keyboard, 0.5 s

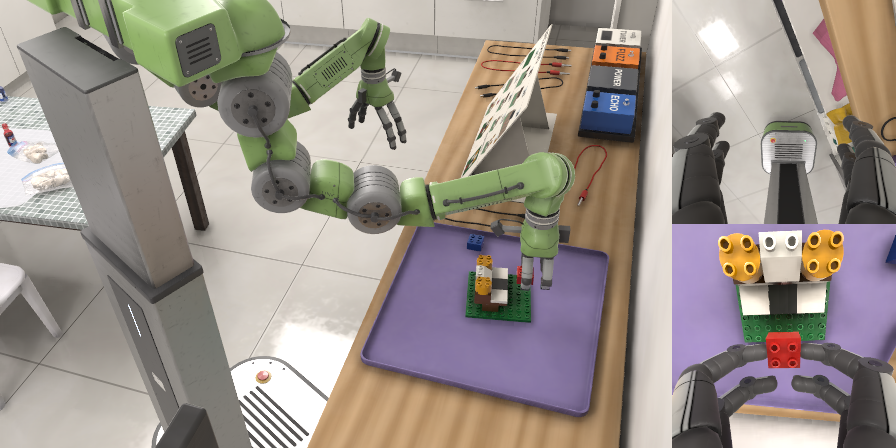R 308 1001 1000, 0 100 0, 20 0 98, 27, tips 19 -21 130, 18 22 130, -18 15 128, -18 -15 128. L 20 961 1521, 0 100 0, 68 0 -74, 126, tips 18 74 147, 18 -74 147, -18 -74 147, -18 74 147. Base. Camera 1068, -6 64 77, 100 9 0

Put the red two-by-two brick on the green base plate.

R> f17 x15
